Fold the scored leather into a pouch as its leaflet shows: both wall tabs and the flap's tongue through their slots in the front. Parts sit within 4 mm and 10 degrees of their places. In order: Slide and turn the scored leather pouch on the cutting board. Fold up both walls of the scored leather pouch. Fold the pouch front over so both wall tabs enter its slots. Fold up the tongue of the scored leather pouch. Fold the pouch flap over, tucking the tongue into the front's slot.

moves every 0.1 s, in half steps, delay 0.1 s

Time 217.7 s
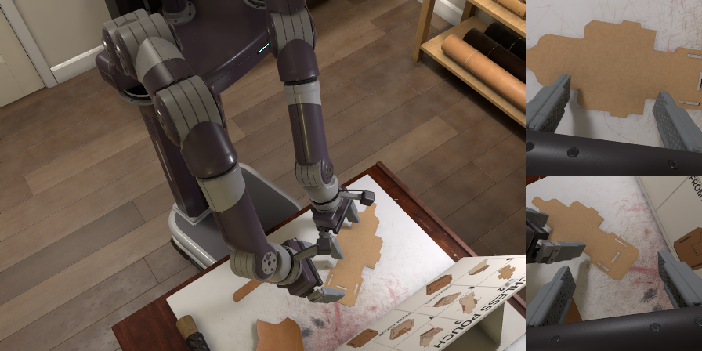C554 R515746362557579523537500407094e460646385 L528772395530593481452498412094e501667455

L497482506490534498500
L497484508490534498500
L494486509489534496500
L494488509489534496500
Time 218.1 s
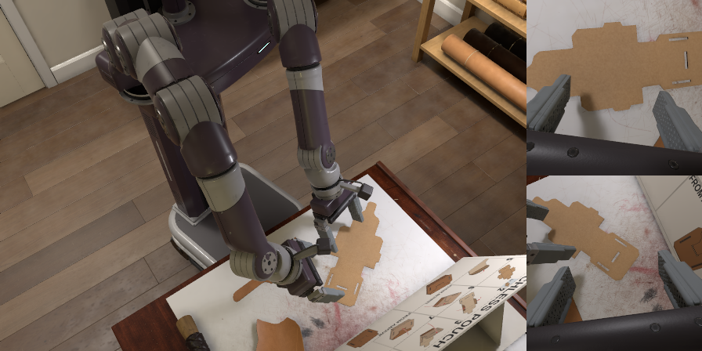C554 R515746362557579523537500407094e460646385 L527769396526591467431493428094e502662460

L494490509490534498500
L492490509490534498500
L492492511488532498460
L492494511488532498460
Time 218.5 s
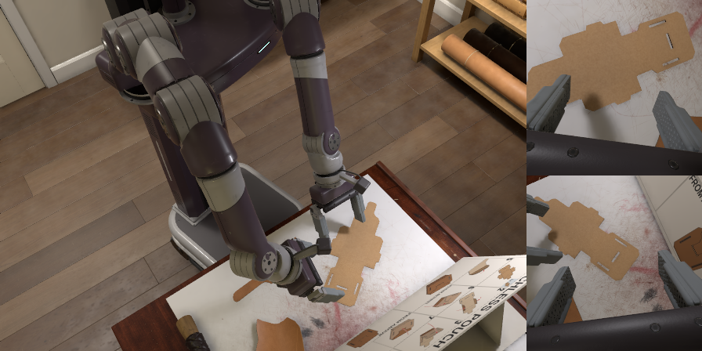C554 R515746362557579523537500407094e460646385 L526767398518587454415490448093e504662467

L492494511490534498460
L492494511490534496460
L494496511489534496460
L492498511488534498482
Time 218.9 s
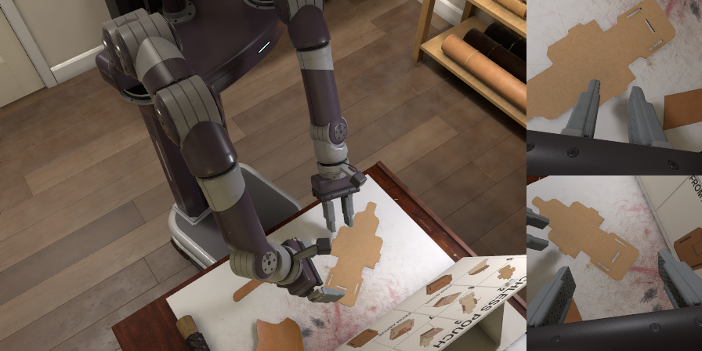C554 R515746362557579523537500407094e460646385 L524766399507583445405489471008e506662472

R501498506500500500460 L492498511490534498500e522500502
R511504518500498500460 L494500511490532498500
R523514534500496498460 L494502511488532498500
R535526555501494496500 L494502511488534498500
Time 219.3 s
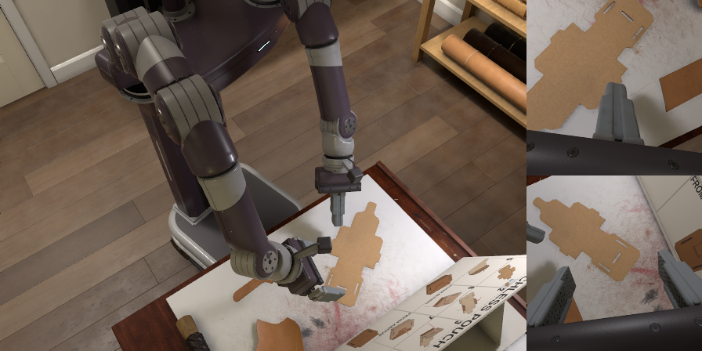C554 R517747364557579524538500408094e462647386 L522766401494579439401489496000e510664473

R545530571501492496500 L492502509490534498500
R550534577503492496460 L493504507490534498500e529510487
R550538577503490494460 L495506507489534496500e529508485
R548540575503488492460e522526514 L495504505490530496500e524514492
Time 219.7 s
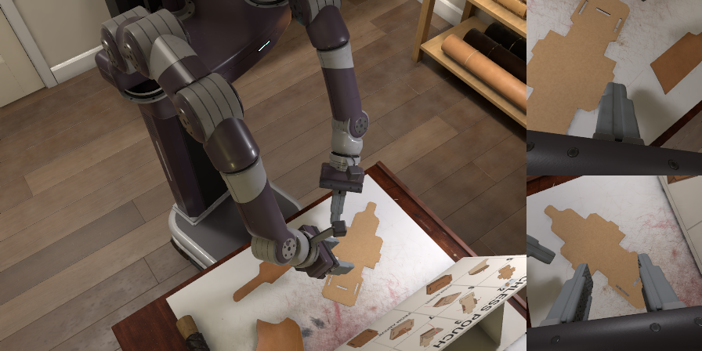C554 R526754378557577528543501410038e471653391 L521767402479574436403491522000e516666472

R544542573503486492477 L495502505492524499500
R540542562503486492500 L495502503494518499500
R530542550503486492500 L497502504496512499500
R517532531503488492500 L498498502498506500500
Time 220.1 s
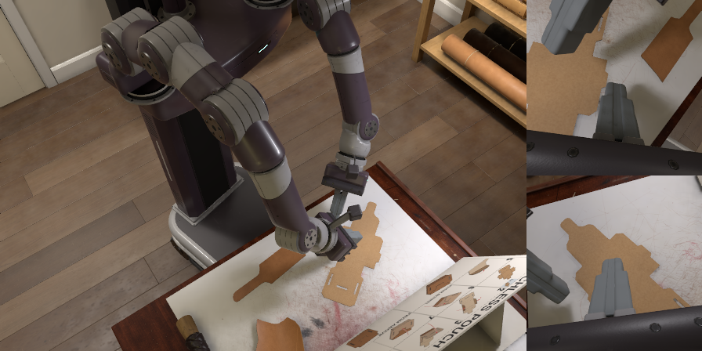C554 R535763392558573536552500415000e478663395 L520768403470571436408495538000e518668471

R505522517503490494500
R501510506
hold
R498498502500500498500
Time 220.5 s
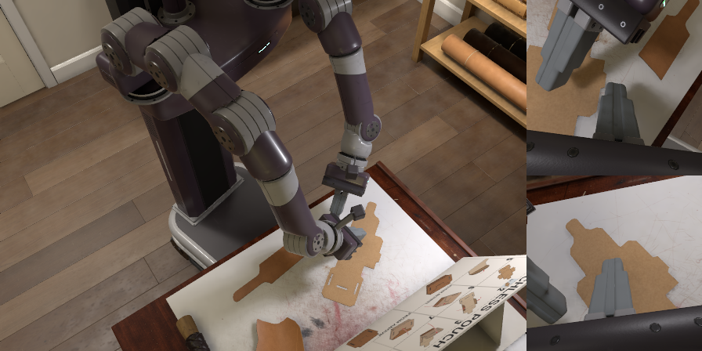C554 R537768395557571541557500418000e478667395 L520768403469571437408495540000e519668471

R498498502
hold
hold
hold
R484492489498500502500
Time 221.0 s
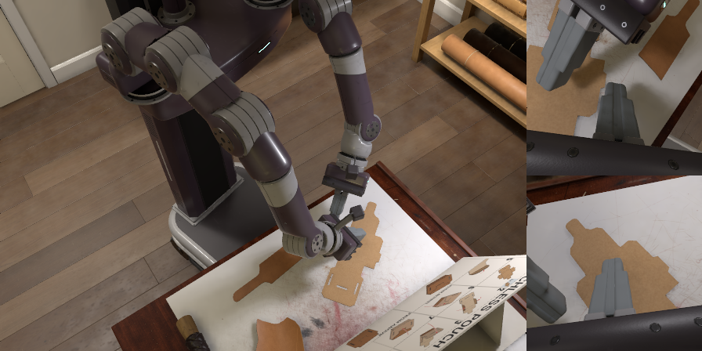C554 R537768395558571541557500418000e478668395 L520768403469571437408495540000e519668471

R463486478497498504500
R437484467497496506500
R417484462495494507540
R405486463492492509540
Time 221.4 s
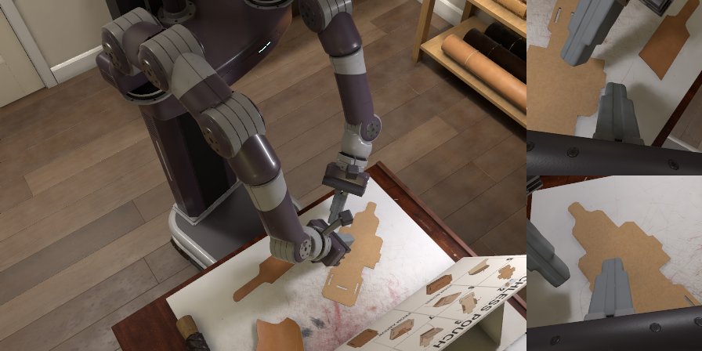C554 R525765388555574540559500419012e472662390 L520768403469571437408495540000e519668471

R401492471494492509540
R398500481494494509540
R400506491494494511500
R409508499494494509500
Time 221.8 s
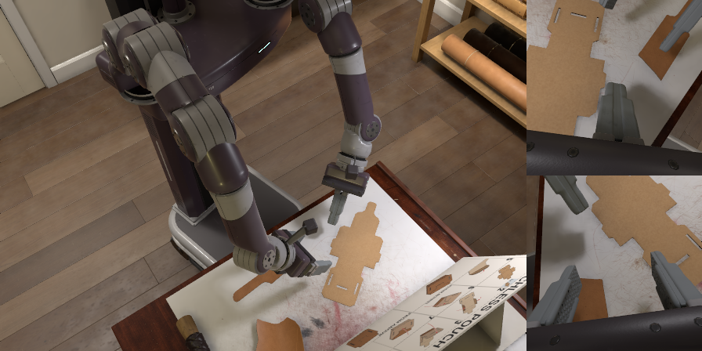C554 R504765383548579538563499422080e461657384 L520768403469571437408495540000e519668471

R424510505495494507500
R444510507497496506500
R462508508499496506500
R481504507499498504500
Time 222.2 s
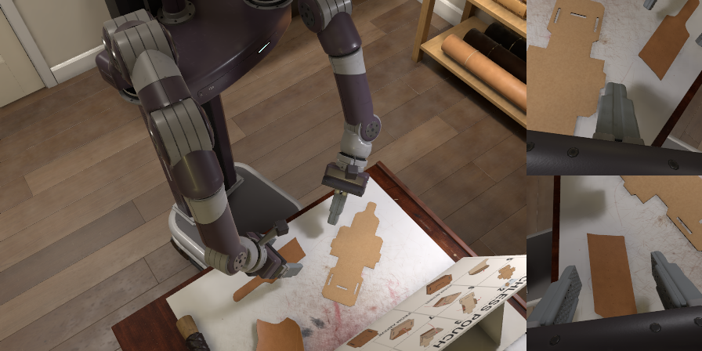C554 R491767383544581538565500424080e455656382 L520768403469571437408495540000e519668471

R493500503
hold
hold
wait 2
R500514502
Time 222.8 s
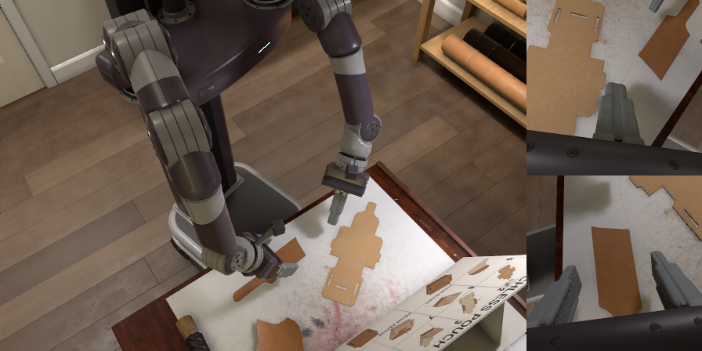C554 R491767383543582538565500424080e455656382 L520768403469571437408495540000e519668471

R499528504
R499532504
R500526502
R500520502
